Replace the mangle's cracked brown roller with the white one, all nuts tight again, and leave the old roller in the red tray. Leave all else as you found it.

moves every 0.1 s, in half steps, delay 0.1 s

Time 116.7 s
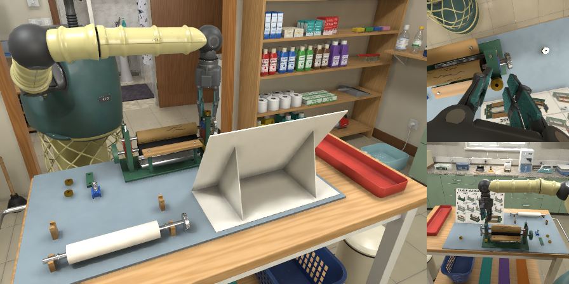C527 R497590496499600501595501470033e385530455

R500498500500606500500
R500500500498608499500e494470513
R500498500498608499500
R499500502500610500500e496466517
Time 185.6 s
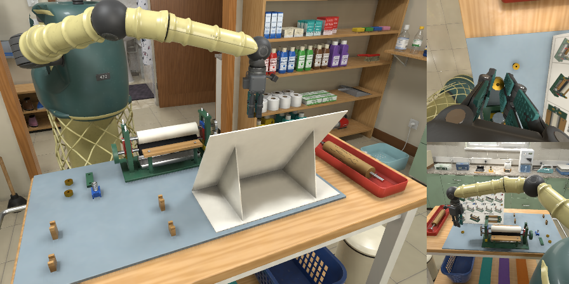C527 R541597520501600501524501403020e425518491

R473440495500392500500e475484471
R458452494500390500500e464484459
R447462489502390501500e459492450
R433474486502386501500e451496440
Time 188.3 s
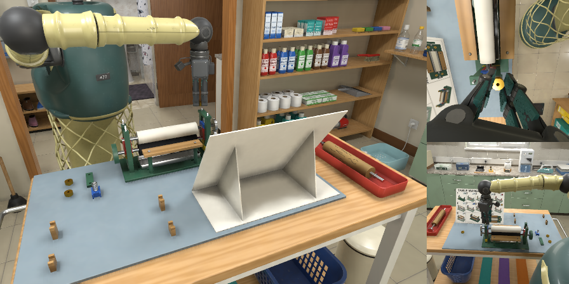C527 R491586508500600499492501600020e385522451

R503504500
R502510501
R500514503
R499516502
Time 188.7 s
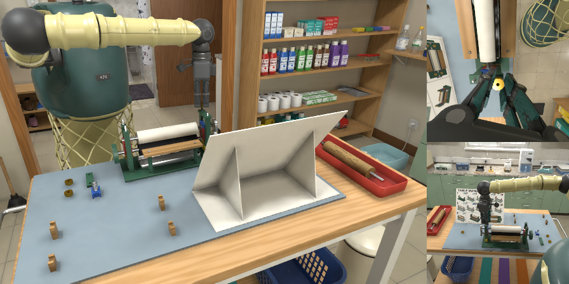C527 R492587508500600499492501600020e386523451

R500514500
R500508500e503514497
Re500508497
hold
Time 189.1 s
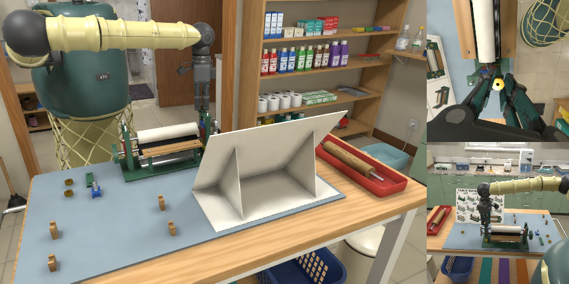C527 R492590508500600499492501600020e386525451

hold
R500504500500544500508e499492502
R500502500500586500500e500482506
R500502500500604500500e502480507
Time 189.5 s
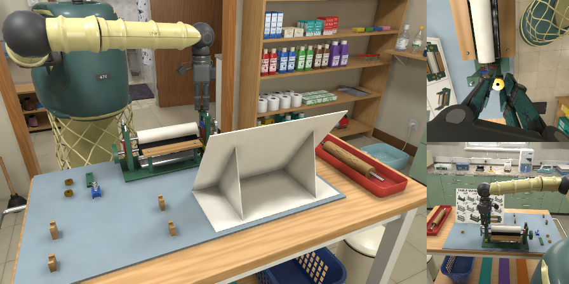C527 R492590508500600499513501599020e386523452

R499500502500606500500
R499500502500606500500e501474508
R499500502499604502500
R499500502500604500500e498472509
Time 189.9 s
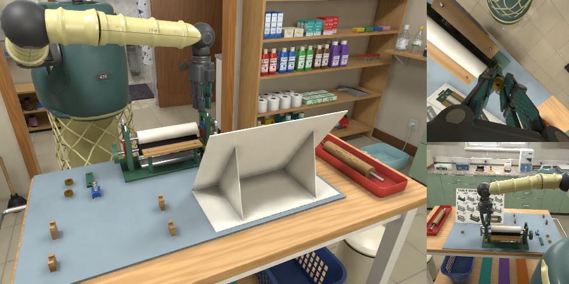C527 R492590508500600500579500561020e386517453

R499500502500606500500e499472510
R499500502500604500500e501472511
R499500502499606502500e500468513
R499500502499606502500
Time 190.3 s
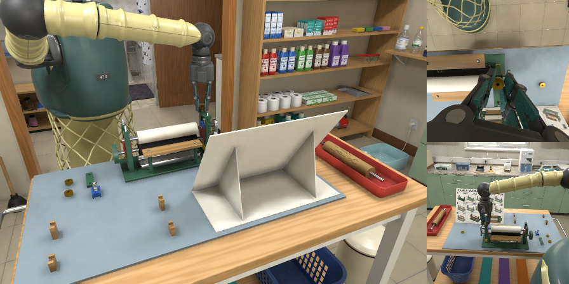C527 R492590508500600501599500488020e386511455

R499500502500604500500e500464516
R499500502500604500500e500466516
R499500502499606502500e503466518
R499500502499608502500
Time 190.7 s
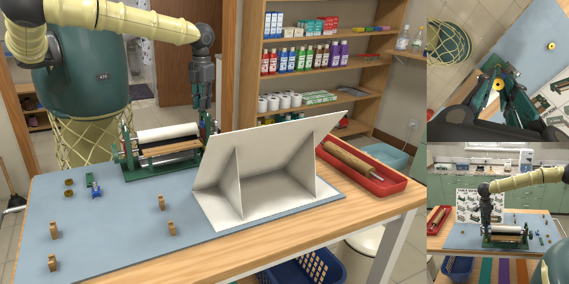C527 R492590508500600501562501421020e386503459

R499500502500608500500e501456524
R497500500500608500500e502458525
R497500500499610502500e504456529
R497500500499610502500
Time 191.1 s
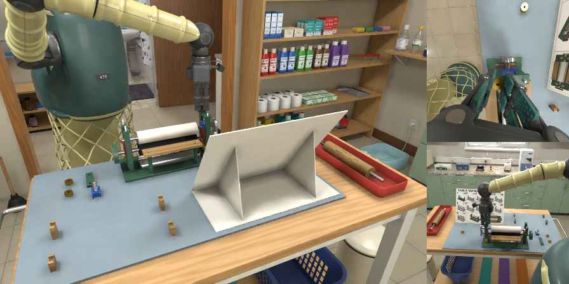C527 R492590508501600501486501401020e386494464

R497500500499610502500e506452536
R497500500499610502500
R497500500499612502500e510450545
R497500500497614500500
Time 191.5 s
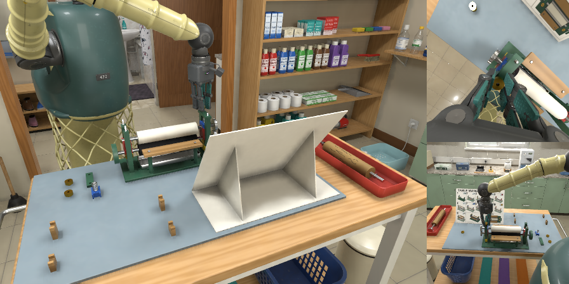C527 R492590508501600501418501443020e387483473

R498500499497614500500e512448557
R498500499499616502500
R498500499499620502500e517450567
R497500497499600502515
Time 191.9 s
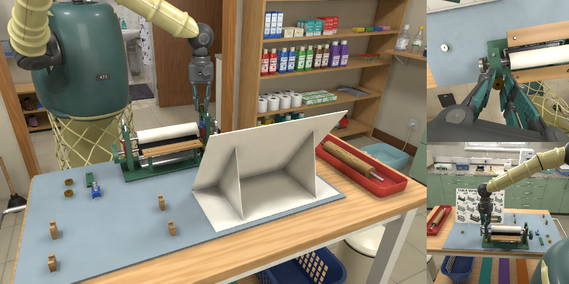C527 R492590508501600500403501525020e390473486

R497500497497556500513
R498498499497498500500
R500498500500434500500e491528461
R502500501502394501500e484548432
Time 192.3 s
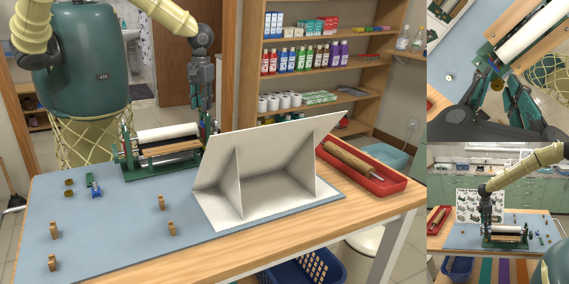C527 R492590508501600499412501548033e390471487

R501500498500384500500e485554430
R500500500500384500500
R500500503500384500500e488554446
R500500503502386501500
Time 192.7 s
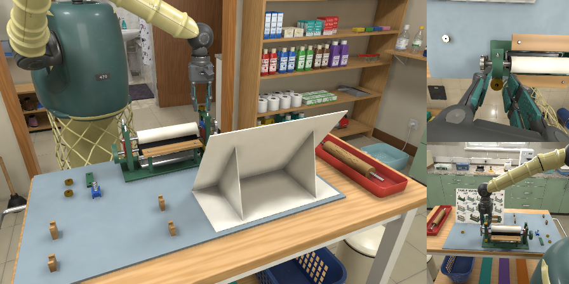C527 R492590508501600500407501464033e387483473

R500502500502390501500e492554454
R500502500500390500500e495554456
R502500501500390500500
R500500503502390501500e497546469
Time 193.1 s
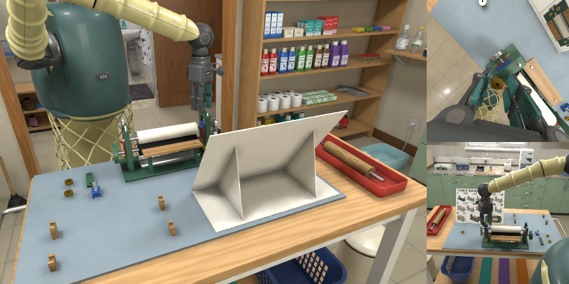C527 R492590508501600500463501407033e386493465

R502500501502392501500e497550469
R500502500500392500500
R500500500500392500500e498542477
R500498503500390500500
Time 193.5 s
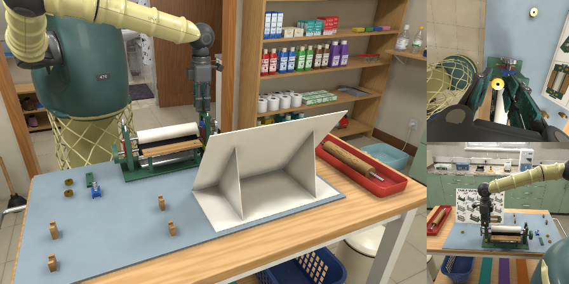C527 R492590508500600501542501409033e386503459

R500500500500392500500e500540482
R500500500500392500500
R499502502502394501500e503538484
R500500503502396501500e504540485
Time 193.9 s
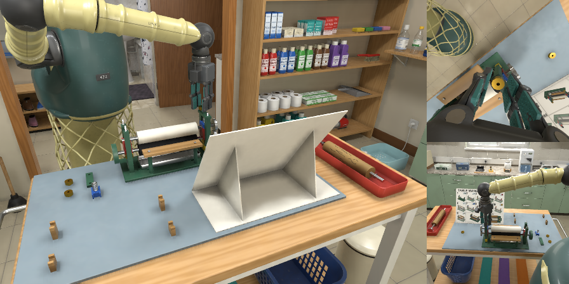C527 R492590508500600501591500458033e386509456

R502502501500396500500
R500502500500394500500e502530491
R499498502500396500500e501530490
R502500501500396500500e502530491
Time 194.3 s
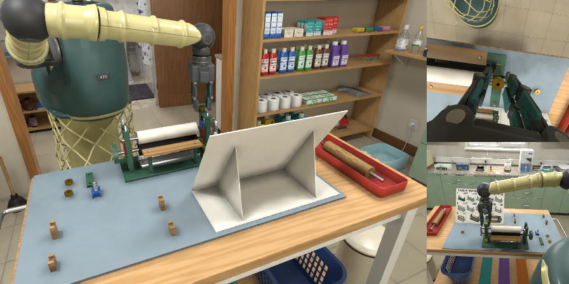C527 R492590508499600500590501543033e386518453

R500500500500396500500e499524492
R500500500500408500500
R500500500500446500500e503514497
hold
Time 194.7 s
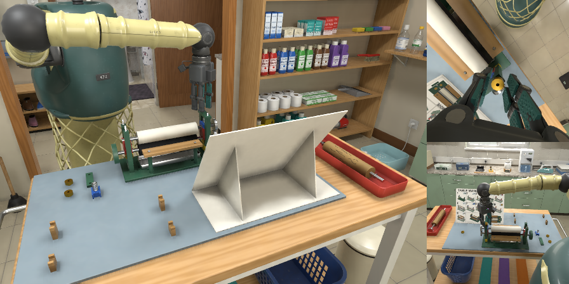C527 R492590508500600499541501591033e386522452

hold
R500500500500498500485
R499500502500502500500
R499500502500538500500
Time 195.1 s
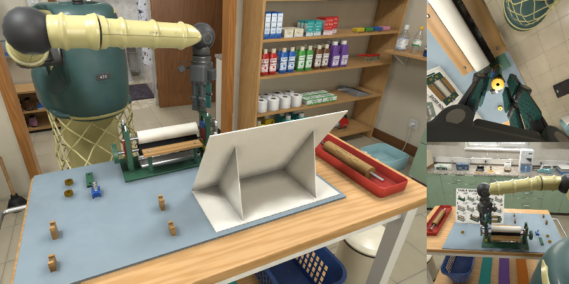C527 R492590508499600499538501592033e386522452

R500500500500580500500e500482506
R499500502500600500500e500482506
R499500502500604500497
R499500502500606500500e499470510
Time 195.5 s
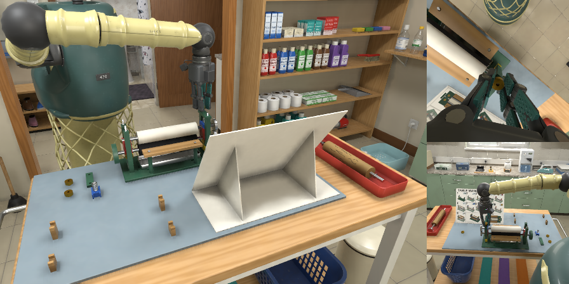C527 R492590508499600500577500564020e386519453

R499500502499606502500e499474510
R499500502499604502500
R499500502499606502500e500468513
R499500502498606499500
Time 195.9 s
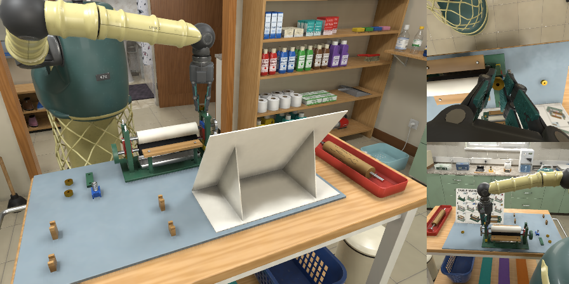C527 R492590508499600501598501482020e386511455

R499500502500604500500e498464514
R499500502499602502500e501468514
R499500502499606502500
R497500500499608502500e500460521
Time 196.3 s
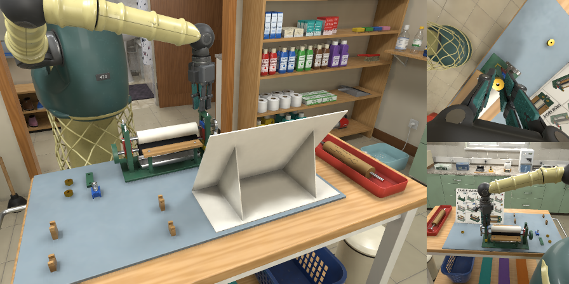C527 R492590508500600501565501424020e386505458

R497500500500610500500
R497500500500610500500e502458525
R497500500499608502500e504456529
R499500502499608502500e506454534
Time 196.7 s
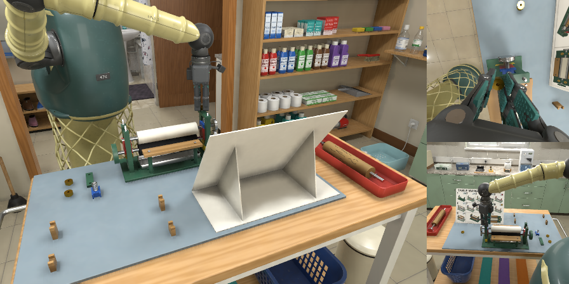C527 R492590508501600501490501401020e386496463

R497500500499610502500e508452538
R497500500499612502500e509448542
R497500500499612502500e510448547
R498500499499614502500e512448552
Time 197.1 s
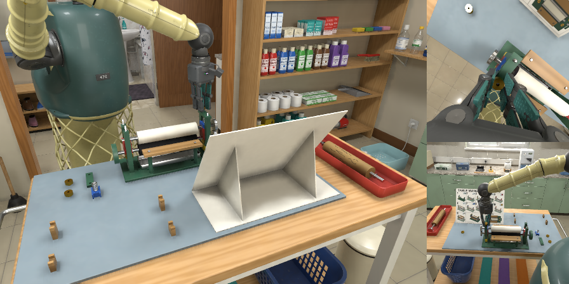C527 R492590508501600501414501448020e387484473

R498500499499616502500e512448557
R498500499497616500500e515446563
R498498499497616500513
R497498497499588502500e513460556
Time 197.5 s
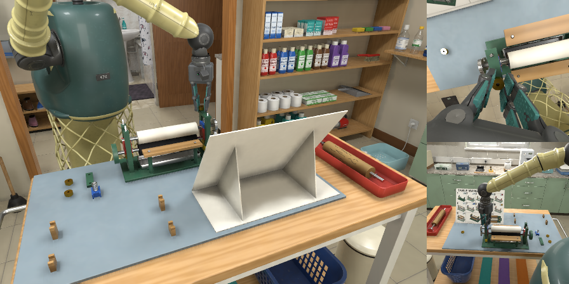C527 R492590508501600500402501520020e389476482

R497498497499542502500
R498500499499478502500e499508489
R500500500500418500500e490534453
R502500501500390500500e486548436
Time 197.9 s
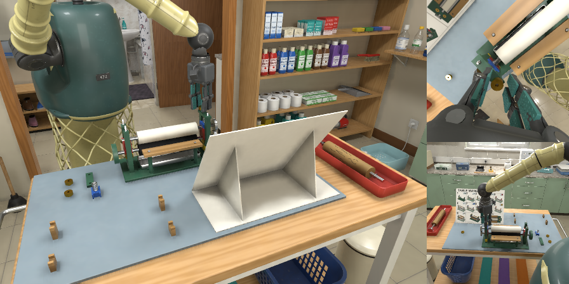C527 R492590508500600500409500542033e389474484

R500500500500384500500
R502500501500386500500e489554444
R500502503500384500500
R500502500502386501500e492556451
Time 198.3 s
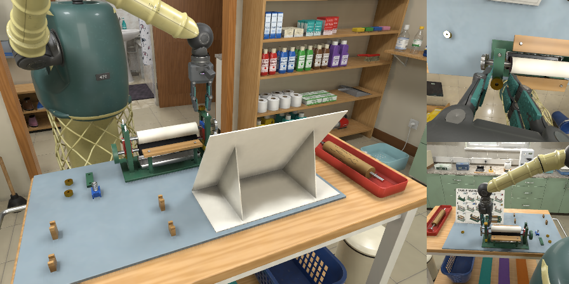C527 R492590508501600500409501459033e387485472

R502500501502388501500
R502500501500390500500e495552462
R502500501500392500500
R500500500502390501500e497548469
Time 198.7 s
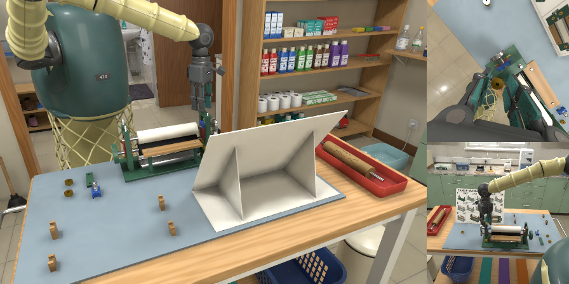C527 R492590508501600500459501409033e386493465

R500500500502390501500e496546471
R500502503500392500500e498546475
R500502503500394500500
R500500500500394500500e500538482
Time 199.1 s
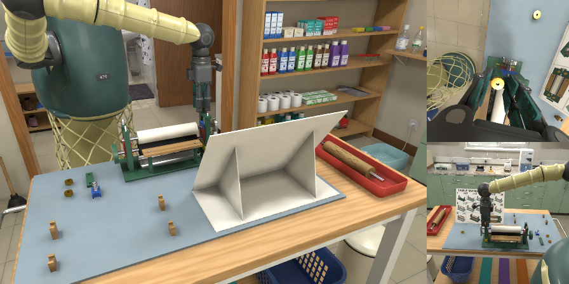C527 R492590508500600501548501412033e386505458

R500498500500396500500
R500502500502396501500e499536483
R500500503502396501500e502536486
R500500503500396500500e503536487
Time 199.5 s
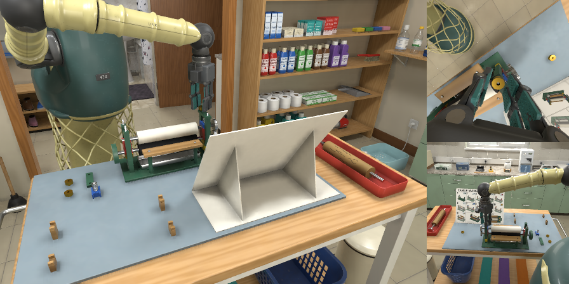C527 R492590508499600501596501471033e386512455

R499500502500396500500
R500500500500394500500e502530491
R502500501500396500500
R500502500500396500500e502530491
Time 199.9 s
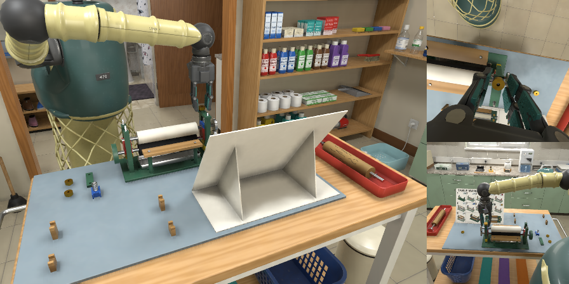C527 R492590508499600500588501547033e386518453

R500498500500396500500
R500500500500414500500e501524493
R500500500500456500500
hold
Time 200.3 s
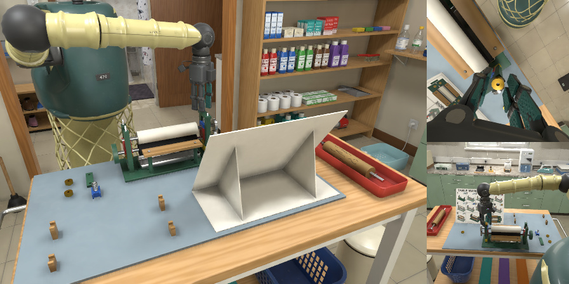C527 R492590508500600499541501591033e386523451

hold
R500500503500500500500
hold
hold
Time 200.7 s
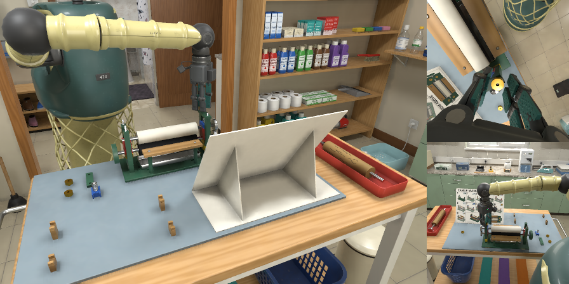C527 R492590508500600499539501592033e386523452

R500500500500498500485
R500500500500502500500
R500500500500538500500
R500498500500580500500e500482506
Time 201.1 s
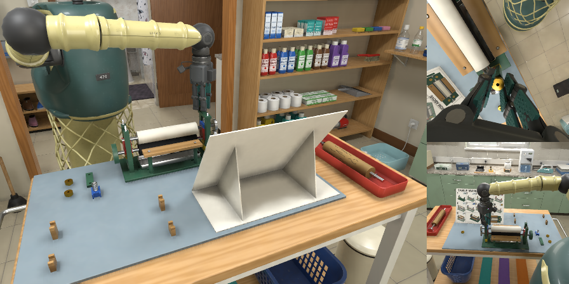C527 R492590508500600500542500591020e386523452

R499498502500600500500
R499498502500604500497e499476507
R499498502499606502500
R499498502499606502500e499472510
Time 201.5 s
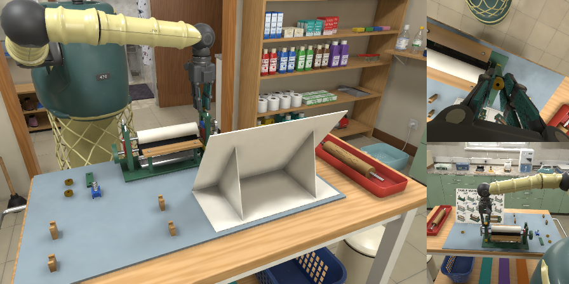C527 R492590508499600501592500539020e386518453

R499500502498604499500
R499500502498604499500e498468512
R499500502499604502500e500468513
R499500502499604502500e500470513
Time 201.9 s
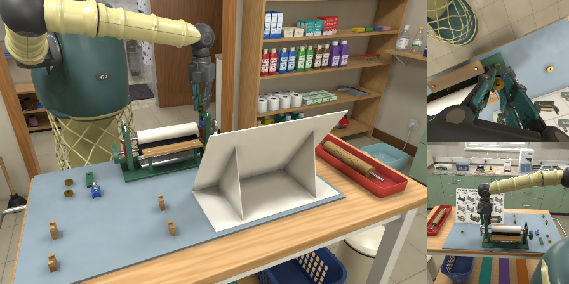C527 R492590508500600501593500463020e386511455

R499500502500606500500
R499500502500606500500e500462518
R499500502499608502500e502462520
R497500500499608502500
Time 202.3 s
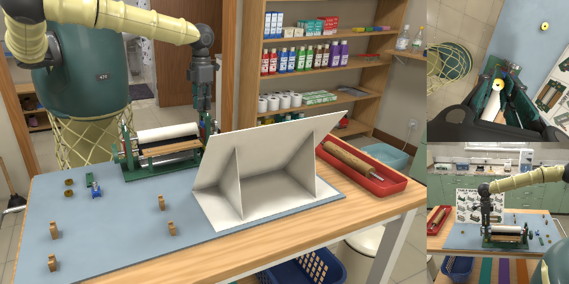C527 R492590508501600501530501405020e386502459

R497500500499608502500e502454525
R497500500500610500500e504458527
R497500500500610500500e503454531
R497500500499610502500e506452536
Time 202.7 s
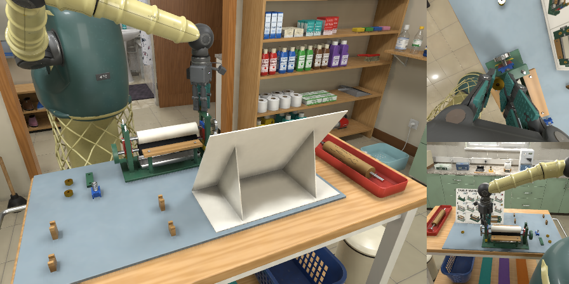C527 R492590508501600501451502413020e386493465

R497500500499612502500e508450540
R497498500499614502500e510448545
R498498499499614502500
R498498499499614502513e513446556
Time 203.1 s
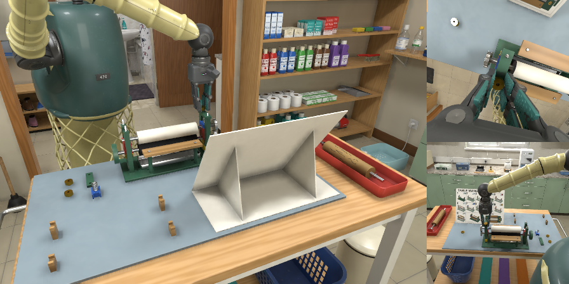C527 R492590508501600501406501467020e387485471

R498498499497584500500
R498498499497540500500
R498500499499478502500e497512487
R500500500502422501500
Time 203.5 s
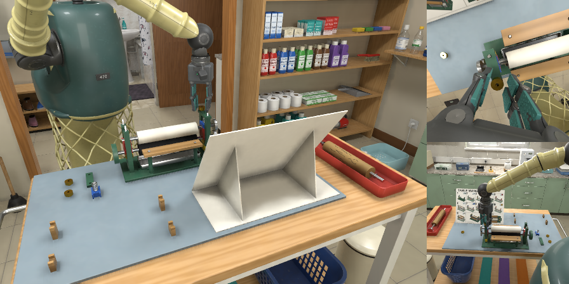C527 R492590508501600499400501507033e388478479

R501502498502394501500e488550448
R500500500500388500500e490552450
R500500503500388500500
R500500503500390500500e494550461
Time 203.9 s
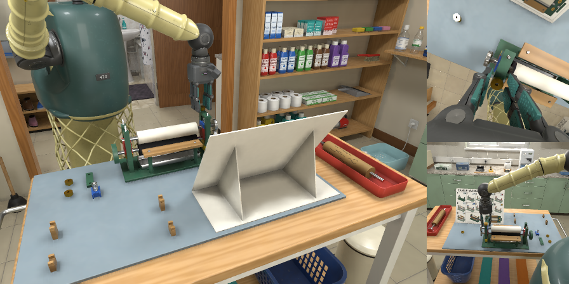C527 R492590508501600500426501433033e387488469

R502500501500390500500
R500500500502388501500e496550465
R500500500502390501500e496550468
R500502500500392500500e498548472
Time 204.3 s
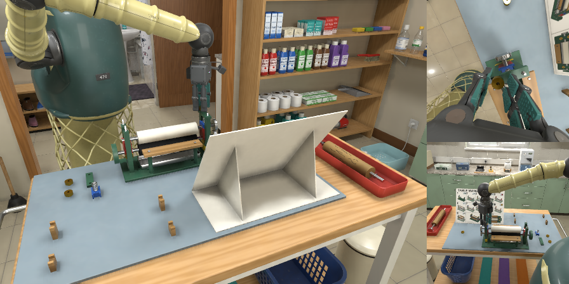C527 R492590508500600501499501400033e386499461

R502502501500396500500
R500500503500396500500e500538482
R499500502500394500500
R500500500502394501500e501538483
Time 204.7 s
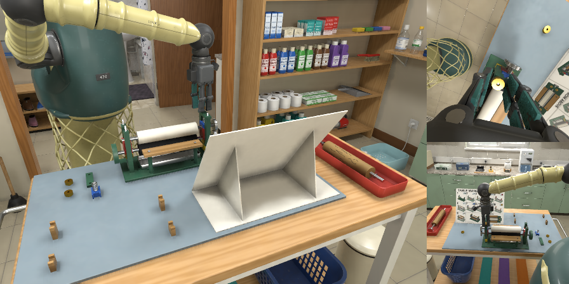C527 R492590508500600501562500422033e386505458

R502498501502394501500e503538484
R502502501500394500500e503536487
R500502503500396500500e499530489
R499500502500396500500e501530490
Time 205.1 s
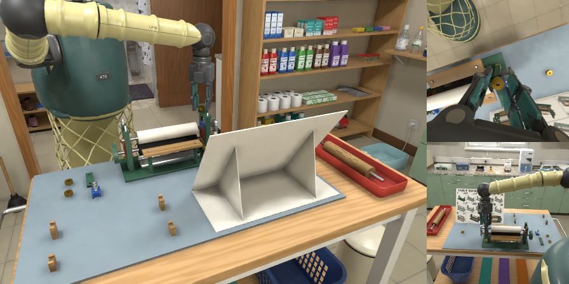C527 R492590508499600501600501499033e386515454

R500498500500396500500e502528491
R500500500500394500500e502528491
R500500500500394500500e504528493
R499500502500396500500
